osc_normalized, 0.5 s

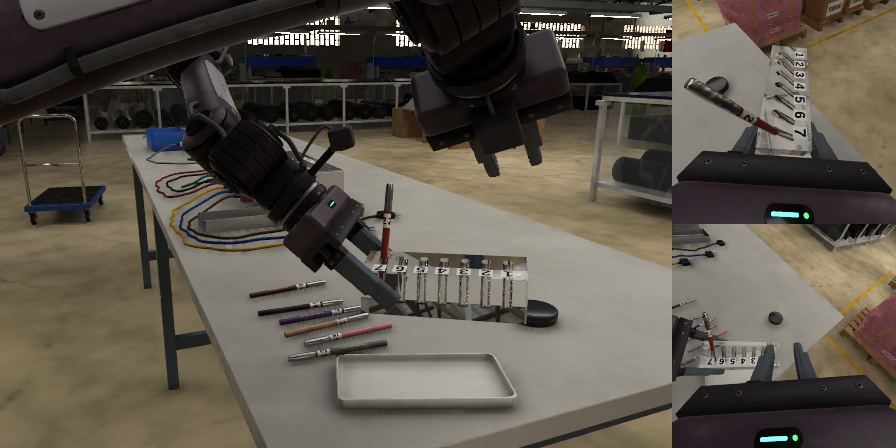R 515 -243 269, 59 52 -62, 79 -51 33, 27. L 441 -145 118, 68 -35 -64, -52 -85 -9, 60. Camera 211 -708 349, 27 93 -26, 96 -28 0

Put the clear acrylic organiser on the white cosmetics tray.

[0.000, 0.000, 0.000, 0.000, 0.000, 0.000, 0.51, -0.140, -0.056, -0.198, -0.109, 0.123, 0.405, 0.09]
